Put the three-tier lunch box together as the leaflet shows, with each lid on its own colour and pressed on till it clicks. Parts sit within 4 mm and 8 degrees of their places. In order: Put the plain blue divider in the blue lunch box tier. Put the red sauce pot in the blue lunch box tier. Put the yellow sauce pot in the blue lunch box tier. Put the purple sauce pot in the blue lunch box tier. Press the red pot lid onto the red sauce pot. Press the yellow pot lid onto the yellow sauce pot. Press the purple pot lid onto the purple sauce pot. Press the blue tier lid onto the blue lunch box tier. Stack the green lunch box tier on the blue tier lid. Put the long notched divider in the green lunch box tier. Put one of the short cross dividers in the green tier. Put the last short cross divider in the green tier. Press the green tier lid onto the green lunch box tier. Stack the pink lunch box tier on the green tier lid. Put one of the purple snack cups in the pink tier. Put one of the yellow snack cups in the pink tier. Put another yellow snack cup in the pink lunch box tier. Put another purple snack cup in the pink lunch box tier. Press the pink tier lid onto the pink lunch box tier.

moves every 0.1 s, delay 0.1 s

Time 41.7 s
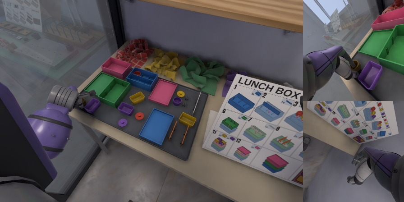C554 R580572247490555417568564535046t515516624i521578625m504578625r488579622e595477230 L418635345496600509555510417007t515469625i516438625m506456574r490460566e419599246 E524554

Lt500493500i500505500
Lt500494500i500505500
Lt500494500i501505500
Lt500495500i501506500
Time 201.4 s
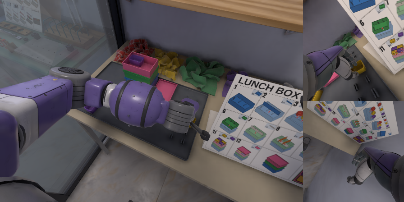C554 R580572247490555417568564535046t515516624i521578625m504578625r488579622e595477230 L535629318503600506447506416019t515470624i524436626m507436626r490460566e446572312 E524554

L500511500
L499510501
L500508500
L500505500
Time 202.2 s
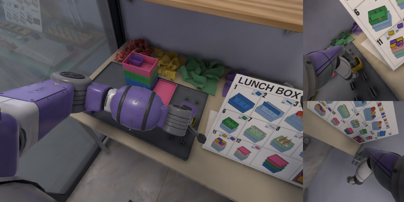C554 R580572247490555417568564535046t515516624i521578625m504578625r488579622e595477230 L534634318504600505446506416018t515470624i524437626m507437626r490460566e446574311 E524554

Li500506500m500506500
Lt500495500i500506500m500506500
Lt500495500i500506500m500506500
Lt500495500i500507499m500506499
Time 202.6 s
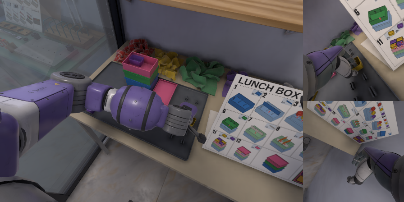C554 R580572247490555417568564535046t515516624i521578625m504578625r488579622e595477230 L534634318504600505446506416003t515463625i524445626m507445626r490460566e446574311 E524554

Lt500495500
Lt501496499i499503499
Lt501489495i498505498m499505497r500500498
Lt502483493i498508497m499508496r500500497
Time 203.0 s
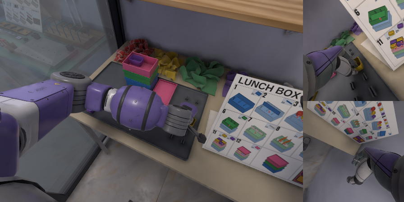C554 R580572247490555417568564535046t515516624i521578625m504578625r488579622e595477230 L534634319504600505446506416000t515462625i524448626m507447626r490460565e446574311 E524554

Lt502483493m499508496r500500497
L500498500t502483494i498508497m499508496r500500497
L499489501r500500497e500493505
L498479504r500500497e498488508
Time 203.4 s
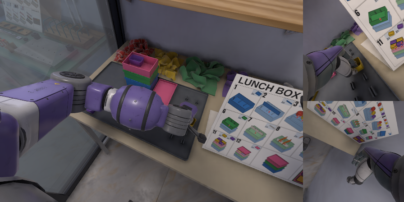C554 R580572247490555417568564535046t515516624i521578625m504578625r488579622e595477230 L534632319504600505446506416000t515461624i524448626m507447625r490459561e446573312 E524554

L494474509501499500500r500499497e493486508
L490473514
L487474519500499500500r500499498
L484474524500498500500
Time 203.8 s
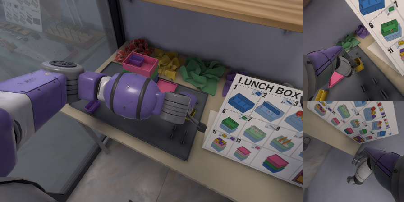C554 R580572247490555417568564535046t515516624i521578625m504578625r488579622e595477230 L530620325504600506448507415000t515461624i524448626m507447625r490458558e441567315 E524554

L480472530501498499500i498509496r500499498
L476472535501498499500e473476504
L474473537501498499500e473475503
L473473540502497499500e474476501
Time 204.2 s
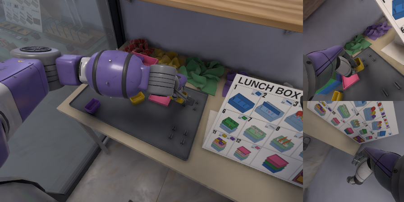C554 R580572247490555417568564535046t515516624i521578625m504578625r488579622e595477230 L520608340505600508451509414000t515461624i524448625m507447625r490457556e430557317 E524554

L473476539502497500500
L472475541502497500500
L472478540501498499500
L472478540501498499500
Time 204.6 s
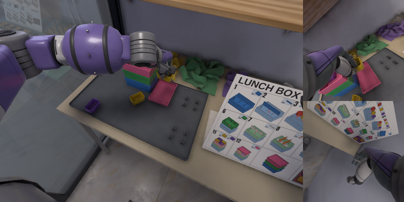C554 R580572247490555417568564535046t515516624i521578625m504578625r488579622e595477230 L508598358505599510454511412000t515461624i524448625m507447625r490457556e420548316 E524554

L473480539502497499500
L475484536502497499500e490487497
L478491533
L482501527501498500500
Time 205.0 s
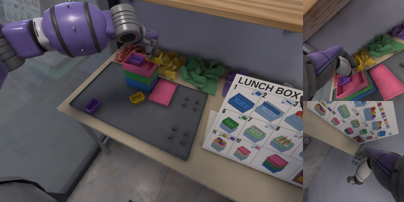C554 R580572247490555417568564535046t515516624i521578625m504578625r488579622e595477230 L497591374506599512457514411000t515461624i524448625m507447625r490457556e415543315 E524554

L490510515
L497514504
L500511500
hold
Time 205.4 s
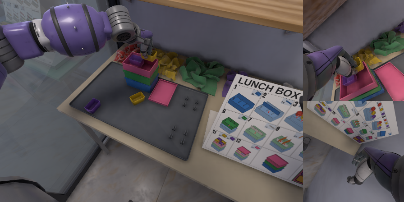C554 R580572247490555417568564535046t515516624i521578625m504578625r488579622e595477230 L495596378506599513459514410000t515461624i524448625m507447625r490457556e415545314 E524554

hold
hold
L500501499499499499500
L500502499497497498500
L500504500497497498500
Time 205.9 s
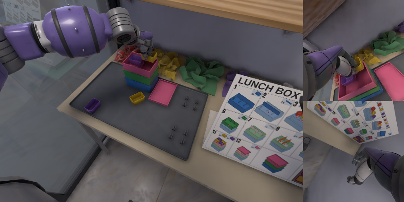C554 R580572247490555417568564535046t515516624i521578625m504578625r488579622e595477230 L495596378507599511461513409000t515461624i524448625m507447625r490457556e415545314 E524554

L501508500
L501513500
L500516500
L500518500
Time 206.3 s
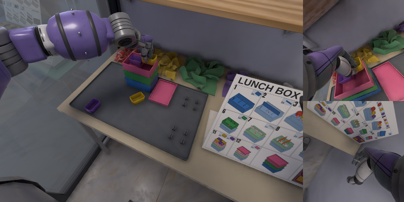C554 R580572247490555417568564535046t515516624i521578625m504578625r488579622e595477230 L495601378508599510462512408000t515461624i524448625m507447625r490457556e416548314 E524554

L500519500
L500516500
L500511500
L500505500
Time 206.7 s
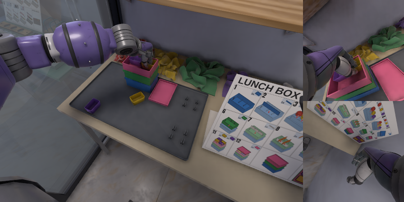C554 R580572247490555417568564535046t515516624i521578625m504578625r488579622e595477230 L495608378508599510462512408000t515461624i524448625m507447625r490457556e417551314 E524554

hold
Lt503483493i497508497r500499500
hold
Lt502487495i498506498m499506497
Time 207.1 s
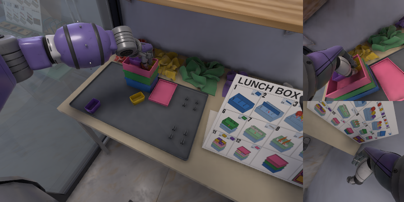C554 R580572247490555417568564535046t515516624i521578625m504578625r488579622e595477230 L495608378508599510462512408000t515460624i523448626m507447625r490457556e417551314 E524554

Lt501496499i500503499m500502499r500501500
Lt500501500i501500499m500499500
Lt500501500i500499500m500499500
Lt500501500i500498500m500498500
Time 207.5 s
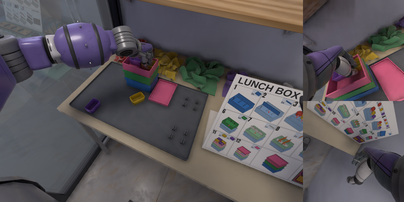C554 R580572247490555417568564535046t515516624i521578625m504578625r488579622e595477230 L495608378508599510462512408001t515463624i524447625m507446626r490458556e417551314 E524554

Lt500502500i500498500m500498500
Lt500506500i500493500m500493500r500500502
Li500493500r500501505
Lt500503500r500501505
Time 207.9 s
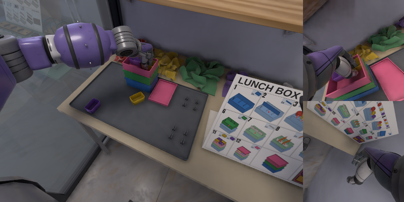C554 R580572247490555417568564535046t515516624i521578625m504578625r488579622e595477230 L495608378508599510462512408012t515468624i524441625m507440625r490458558e417551314 E524554

Lr500501506
Lr500501505
Lr500501504
hold
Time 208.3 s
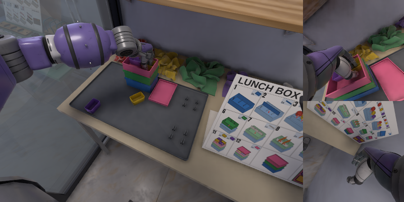C554 R580572247490555417568564535046t515516624i521578625m504578625r488579622e595477230 L495608378508599510462512408015t515468624i524439626m507439626r490460565e417551314 E524554

hold
L500491500
L500481500e497489502
L499473500
L500471499
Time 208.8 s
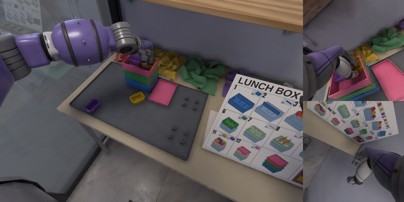C554 R580572247490555417568564535046t515516624i521578625m504578625r488579622e595477230 L495603378508599510462512408015t515468624i524439626m507439626r490460566e416547314 E524554

L498473498499497500500
L497481496498494501500
L495491492497489501500
L493501488497485501500t500502500i500498500m500498500
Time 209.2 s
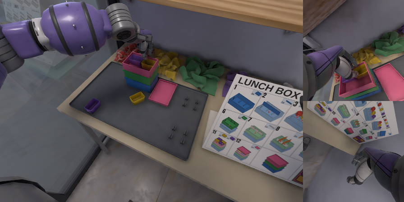C554 R580572247490555417568564535046t515516624i521578625m504578625r488579622e595477230 L494592376507599509468510406015t515468624i524439626m507439626r490460566e415544315 E524554

L491506486497483502500
L490507487497482502500
L491508487497482501500
L491509487496483501500e504501502
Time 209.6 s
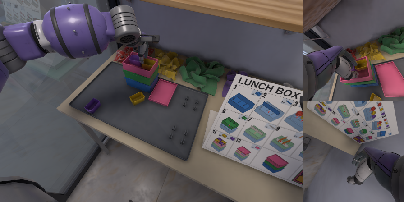C554 R580572247490555417568564535046t515516624i521578625m504578625r488579622e595477230 L490595370503600506493506400018t515470624i524437626m507437626r490460566e416546315 E524554

L491509487496483501500
L491509486496483501500
L491511486496483501500
L490511487496483500500
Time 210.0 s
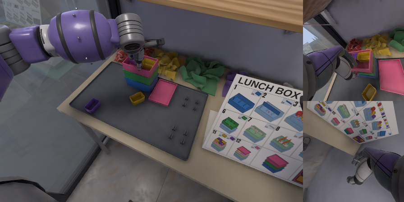C554 R580572247490555417568564535046t515516624i521578625m504578625r488579622e595477230 L485599364501600500520500402019t515470624i524437626m507437626r490460566e418548315 E524554

L490511487497483500500
L491513487497483500500
L493517489497485499500
L493522490497488499500
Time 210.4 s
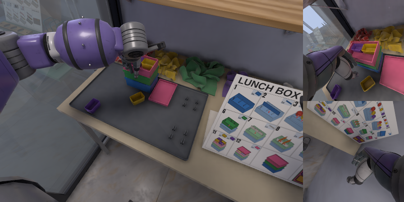C554 R580572247490555417568564535046t515516624i521578625m504578625r488579622e595477230 L481605358503600496544495410019t515470624i524437626m507437626r490460566e419552315 E524554

L496528495498493500500e503509499
L499533499e505510499
L500535500e505512498
L500533500
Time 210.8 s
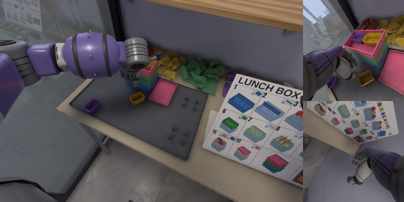C554 R580572247490555417568564535046t515516624i521578625m504578625r488579622e595477230 L480617356504600494552493415019t515470624i524437626m507437626r490460566e421556314 E524554

L500525500
L500516500
L500508499
hold
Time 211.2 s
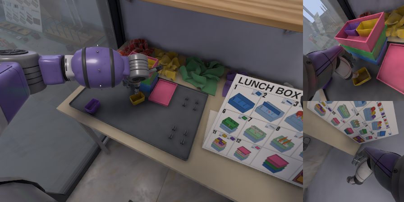C554 R580572247490555417568564535046t515516624i521578625m504578625r488579622e595477230 L480627356503600494552493415019t515470624i524437626m507437626r490460566e422559313 E524554

L500500500
hold
L500501500
L499506501
L499511501
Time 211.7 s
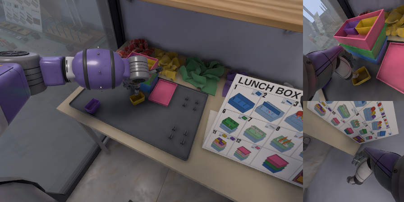C554 R580572247490555417568564535046t515516624i521578625m504578625r488579622e595477230 L480628356504600494552493415019t515470624i524437626m507437626r490460566e422560313 E524554

L500513500
L500512500
L500507500
hold
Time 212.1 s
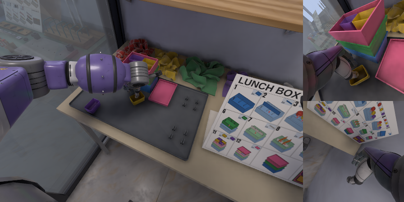C554 R580572247490555417568564535046t515516624i521578625m504578625r488579622e595477230 L480633356504600494552493415019t515470624i524437626m507437626r490460566e423562312 E524554

hold
Lt500496500i499503500m500504500
Lt500494500i500506500m500506500
Li500506500m500506500
Lt500495500i500506500m500506500
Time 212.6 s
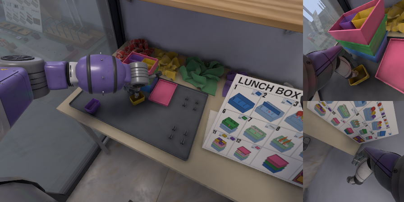C554 R580572247490555417568564535046t515516624i521578625m504578625r488579622e595477230 L480633356504600494552493415008t515465624i524442626m507442626r490460566e423562312 E524554

Lt500495500i500506500m500506500
Lt500495500i500506500m500506500
hold
Lt501493497i499503498m499503497
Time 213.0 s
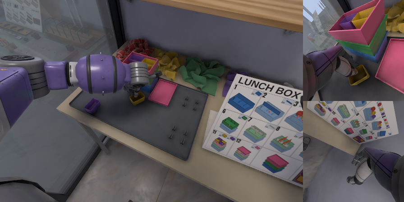C554 R580572247490555417568564535046t515516624i521578625m504578625r488579622e595477230 L480633356504600494552493415000t515463625i525447626m507447627r490460566e423562312 E524554

Lt502486495i498506497m499506496r500500497
Lt502481492i498507496m499508495
Lt502483494r500500497
L500499500i498508497m499509496r500500497
